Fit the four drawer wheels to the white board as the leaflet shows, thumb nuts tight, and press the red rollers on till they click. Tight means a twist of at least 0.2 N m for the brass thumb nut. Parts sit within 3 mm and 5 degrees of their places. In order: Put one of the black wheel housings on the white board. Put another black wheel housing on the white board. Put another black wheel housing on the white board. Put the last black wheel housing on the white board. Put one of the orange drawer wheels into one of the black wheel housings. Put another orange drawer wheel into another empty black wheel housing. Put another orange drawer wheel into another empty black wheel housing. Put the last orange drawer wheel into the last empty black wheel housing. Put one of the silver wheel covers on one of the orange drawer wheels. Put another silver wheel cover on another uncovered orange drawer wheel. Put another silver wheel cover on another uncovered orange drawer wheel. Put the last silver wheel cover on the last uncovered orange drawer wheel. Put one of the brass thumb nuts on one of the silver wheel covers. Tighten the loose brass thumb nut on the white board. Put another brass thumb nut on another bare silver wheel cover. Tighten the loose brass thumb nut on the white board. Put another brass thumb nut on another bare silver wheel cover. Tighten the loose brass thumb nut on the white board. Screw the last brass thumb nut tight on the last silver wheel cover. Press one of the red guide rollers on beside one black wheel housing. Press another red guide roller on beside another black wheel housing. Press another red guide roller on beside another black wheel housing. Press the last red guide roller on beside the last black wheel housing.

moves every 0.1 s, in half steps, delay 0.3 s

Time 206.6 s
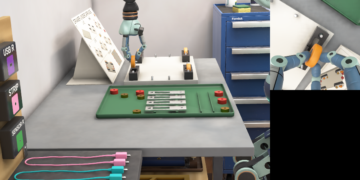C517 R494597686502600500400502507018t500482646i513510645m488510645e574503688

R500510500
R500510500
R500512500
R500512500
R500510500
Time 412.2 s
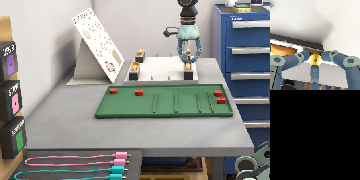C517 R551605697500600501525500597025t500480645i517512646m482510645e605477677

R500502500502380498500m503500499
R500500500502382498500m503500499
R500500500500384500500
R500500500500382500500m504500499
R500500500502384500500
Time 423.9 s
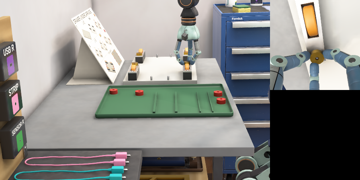C517 R552606698500600500430500572021t500481646i522513647m490504643e604477677

Rt500486504i514506505m482511508
Rt500486504i515506505m482512508
Rt500490503m487508505
hold
hold
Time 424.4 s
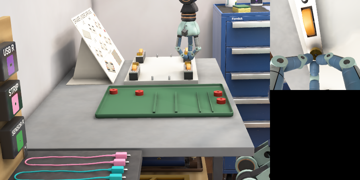C517 R552602698500600500431500572009t500485643i510507642m491505641e607476676

R500500500500496500500
R498500500500472500500
R498500500502444500500
R498500498502418498500
R500500498502398498500
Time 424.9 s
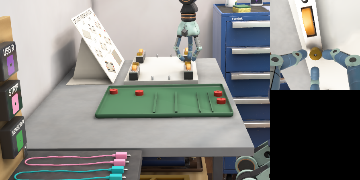C517 R552602698500600500430500572034t500475646i521512646m478512646e607476676

R498500500500390500500
R498500500500388500500
R498500498500390498500
R500500498500390498500
R500500498500390500500
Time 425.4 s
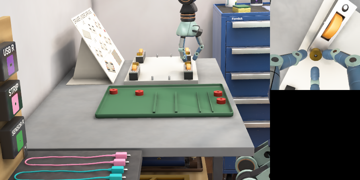C517 R551602698500600501400500500034t500475646i521512646m478513646e607476676

R498500498500388500500
R498500498502388498500
R498500500502388498500
R498500500500390500500
R498500498500394500500
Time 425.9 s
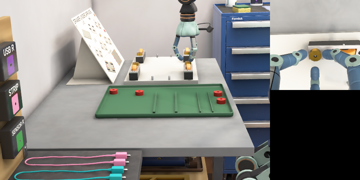C517 R551602697500600500448500414034t500475646i521512646m478513646e607476676

R500500498500408500500
R500500498500428500500
R498500500500460500500
R498500500500486500500
R500508500
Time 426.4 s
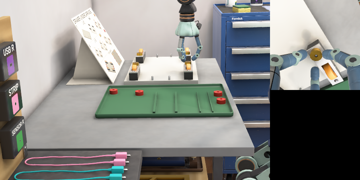C517 R550602697501600500543500410034t500475646i521512646m478513646e606476676

R502514500
R500516500t500506498i493496498m507496498
R500512500t500502500i499500500m501499500
R500506500t500508497i491495496m509495496
Rt500498501i501501501m498501501
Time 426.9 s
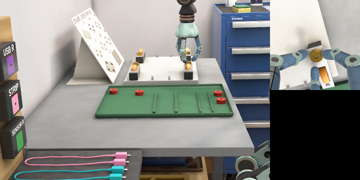C517 R550604697501600500559500419034t500475646i521512646m478513646e605477676

hold
R498502500i502501502
R500502500
R502500500i501500500
R504500500
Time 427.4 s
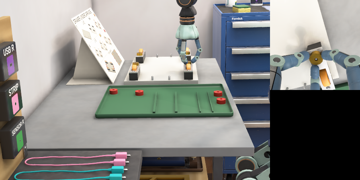C517 R550605697501600500559500419028t500478646i520512646m482510645e604477677

R504502500i500500499
Rt500505500i495497499m504498500
R500502500i495497500
hold
Rt500501500i499500500m501500500
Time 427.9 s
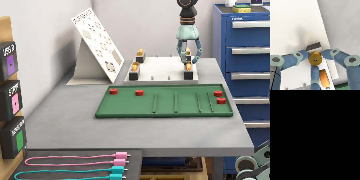C517 R551605697500600500559500419032t500476646i521512647m480511646e604477677

Rt500508496i489494494m510495495
Rt500515493i481489489m518490490
R500500500500504500500t500516492i480488488m518490489
R500500500500522500500i482489489m517490490
R500500500500542500500t500514493
R500500500500552500500m516490491
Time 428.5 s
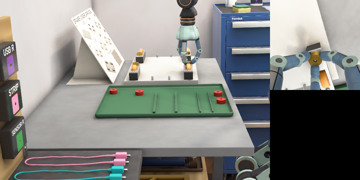C517 R551606697501600500558500419021t500481646i516510646m485509645e604477677

R500500500500552500500m515489491
R500500500500552500500
R500502500500554500500t500515493i479492489m515487490
R502502500500554500500t500517491i476491486m517485488
R502500500500554500500t500519490i474491485m519483486
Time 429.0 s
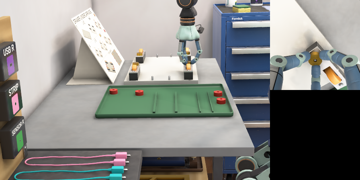C517 R551606697501600501522500402021t500482646i518507646m486510645e604477677

R500500498498554500500t500520489i473490483m520482484
R500500498498554502500
R502500500500554500500i472491484m519482485
R502500498500550500500
R502500498500538500500
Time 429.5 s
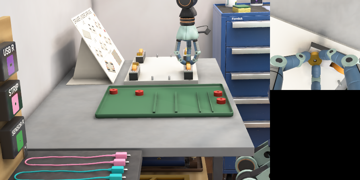C517 R551606697501600500477500403020t500482646i518507645m487510645e604478677

R502500498500526500500i472493484m518481485
R500500498500520500500
R500500498500520500500i471494484m518479485
R500500498498520500500
R500500500500500500500
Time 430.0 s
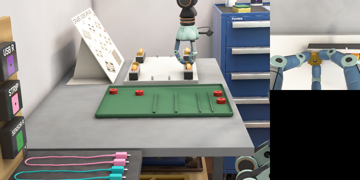C517 R551606697501600501441501420020t500482646i518506645m487511645e604477677

Ri471495484m517478485
hold
hold
hold
R500500500500502500500
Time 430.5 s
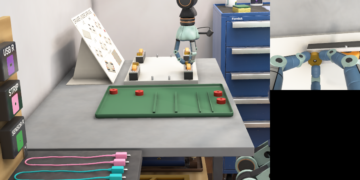C517 R551606697501600501437501423020t500482645i517507645m486510645e604478677

R500500500500510500500
R500500500500518500500t501520489m518478484
R500500500500522500500t501520489i471495483
R500500500500524500500
R500500500500524500500t501520489m517477484
R500500500500500500500
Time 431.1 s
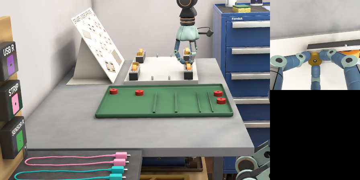C517 R551606697501600501432501426020t500482645i517507645m486510645e604478677

hold
Rt501520489i469497483m516476484
hold
hold
R500500500500498500500
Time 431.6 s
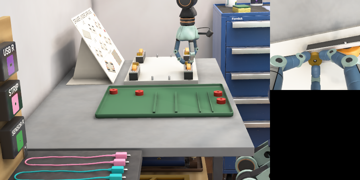C517 R551606697501600501427501431020t500482645i517507645m486510645e604478677

R500500500500476500500t501520489m517475483
R500500500500456500500
R500500500500456500500
R498500502500470500500t501516492i481492489m517487489
R498500502500486500500t500505498i495496497m507496497
R496500502500496500500t500499500i504498500m501503500
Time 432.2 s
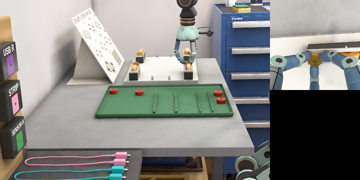C517 R551606697501600501441501419020t500482645i514511645m483507645e604477677

Rt500497500i505499500m500504500
Ri503499500
R500500500
R502496500
R502478500
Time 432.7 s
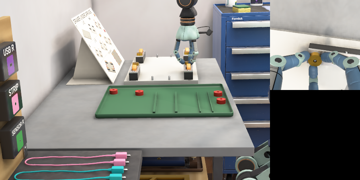C517 R551606697501600501454501411024t500480646i516513645m482507645e604478677

R502462498
R505464485500502500500i501500500m499501500
R507476467500504500500t500497501i503501501m497503501
R514488438500506500500i504501501
R521496415500508500500t500497501m498503501
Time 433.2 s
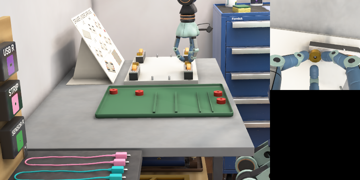C517 R551602697501600501453501412026t500479646i517512645m481509645e607476676

R526500399498510500500
R526500387498508500500t500499500
R524500383498506500500
R522502381498506500500
R519510379
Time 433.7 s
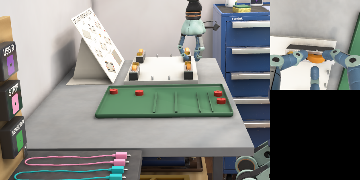C517 R555598679501600501448501415033t500476647i521513646m479512646e614472670

R520522381496502500500
R526534383496502500500
R531544390
R531546408498502498500
R527544433496504498500
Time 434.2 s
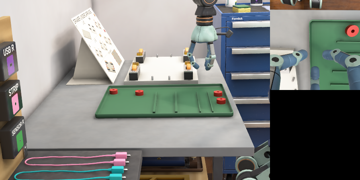C517 R561600647500600501444501417033t500475646i521513646m479512646e615472665

R516530462
R508514483498500500500
hold
R500502498
hold
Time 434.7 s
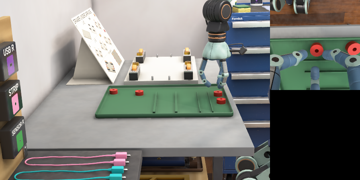C517 R568611626500600500442500418033t500475646i521513646m479512646e606476656

hold
R504502500
R506506499500498500500
R504512500
R502518500
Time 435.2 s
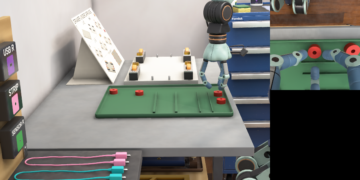C517 R568612625500600500443500418033t500475646i521513646m479512646e606476655

R500518500
R500516500
R502512500
R502508500
R502504500
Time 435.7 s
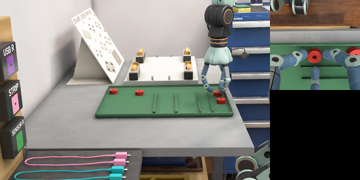C517 R569615625500600500443500418033t500475646i521513646m479512646e604478654

hold
R500502500
hold
R500500500
hold
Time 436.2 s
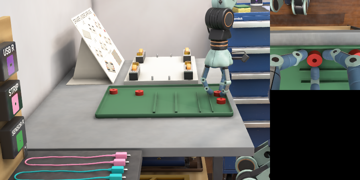C517 R570617625500600500443500418033t500475646i521513646m479512646e602478653

Rt500505500i497498500m504498500
hold
Ri497498500m504498500
Rt500503500i497498500m503498500
Rt500504498i496497498m505496497
Rt500508496i490494495m510493494
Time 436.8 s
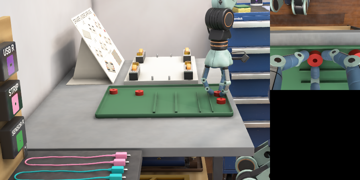C517 R570617625500600500443500418027t500479647i519511646m481511647e602478653

Rt500511495i487492493m514491492
Rt500511495m513492493
hold
hold
R500490500
R498476502
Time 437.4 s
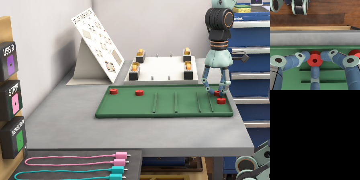C517 R570617625500600500443500418023t500480646i517510645m483510646e602478653

R492462515
R483454534
R472450563500498500500
R465450592500494500500t500511495i487492493m513492493
R466450616502494500500t500512495m514491493
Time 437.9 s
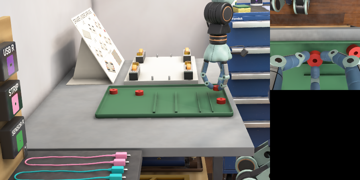C517 R568611628500600500443500418023t500480646i517510645m483510646e606476656

R471456630502494500500
R482472637502494500500
R488486638502494500500m513491493
R488496634504492500500
R484500632504490502500
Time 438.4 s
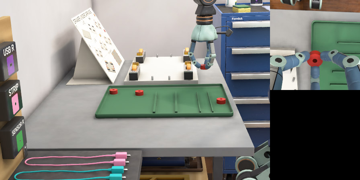C517 R560598656500600499447499415023t500480646i517510645m483510646e617471666

R480500633504488502500
R478500631504486500500
R476502631504484500500
R474502633502482500500
R474502631502478500500
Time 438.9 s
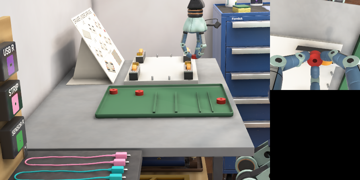C517 R556597691500600499455499411023t500480646i517510645m483510646e616472672

R474502633504476500500
R474502631504474500500
R474502633502472500500
R474502631502470500500
R474504631502468500500
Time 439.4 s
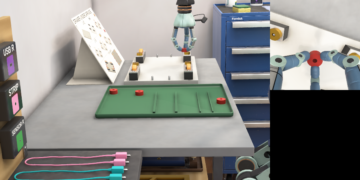C517 R550597723500600499471499404023t500480646i517510645m483510646e604479684

R475502629502466500500
R477502623502466500500
R481502603504472502500
R484508574502480502500
R490528543502488500500
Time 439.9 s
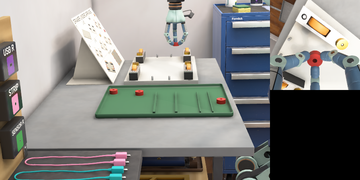C517 R543597761500600499503499400023t500480646i517510645m483510646e595492703

R496546521502494500500
R499534506t500512494i488491493
R500512500
R500502498
hold
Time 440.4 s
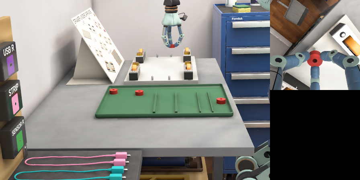C517 R540604776500600499517499401023t500480646i517510645m483510646e590504715

Rt500509497i492493496m509493496
R500504500i492494496m508493496
R498508500t500508496
R498512498t500509496
R498512498
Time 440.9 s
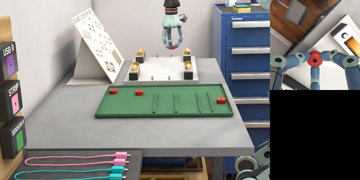C517 R540604776500600500517500401024t500480646i517510645m483510646e590504715

R498512498
R498510498
R498510498
R498512500
R500512500
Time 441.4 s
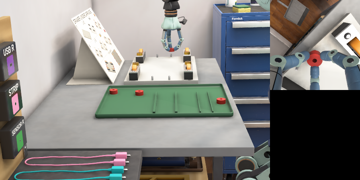C517 R539607776500600500517500401024t500480646i517510645m483509646e589505716

R500510500
R500510500
R500512500
R500512500
R500512500
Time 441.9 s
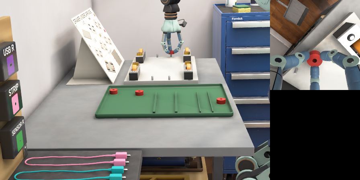C517 R539610775500600500516500401024t500480646i517510645m483509646e588507716

R500512500
R500510500
hold
hold
Rt500510496i492493496
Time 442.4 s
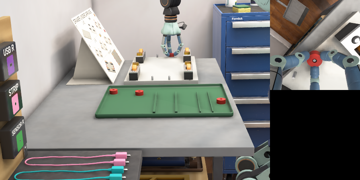C517 R539614775500600500517500401024t500480646i517510645m483509646e588508717

R500504500t500515493i486489492m516490491
R500508500t500520489i480486487m522486486
R500514500t500522488i478485485m524485484
R500522500t500524487i475483483m526484482
R500528500t500526485i473482480m528482479
R500534500t500525486i471483479m529482478
R500538500i471483480m529483479
